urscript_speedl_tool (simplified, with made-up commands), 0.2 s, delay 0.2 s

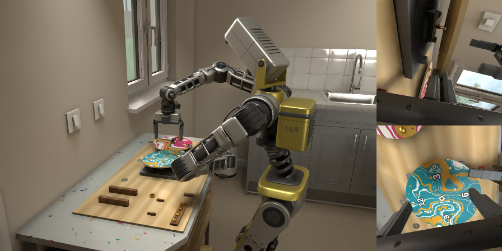R -88 490 1359, 1 100 0, 97 0 -25, 110. L 6 574 1352, -84 9 54, -7 -100 6, 5. Base. Camera 651, 0 30 95, 100 -1 0

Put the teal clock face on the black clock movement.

right: speedl(in_tool([0.000, 0.000, 0.000, 0.00, 0.00, 0.00]), a=5)
right: rq_move(0)
left: speedl(in_tool([-0.001, -0.024, 0.002, 0.00, 0.00, 0.00]), a=5)
left: rq_move(254)
set_base([0.000, 0.000, 0.00])
